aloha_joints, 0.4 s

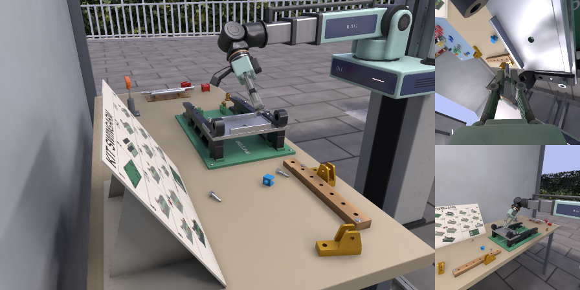R joints -4 88 70 70 44 -91 32, 630 199 953, -8 69 -71, -51 -65 -57, 12. Torso joints 642. Base. Camera 1010 989 1237, -28 -86 -43, -95 32 -3
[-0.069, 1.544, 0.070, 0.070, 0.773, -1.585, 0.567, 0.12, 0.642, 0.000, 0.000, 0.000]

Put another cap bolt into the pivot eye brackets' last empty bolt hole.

[-0.024, 1.515, 0.071, 0.071, 0.866, -1.660, 0.839, 0.00, 0.642, 0.000, 0.000, 0.000]
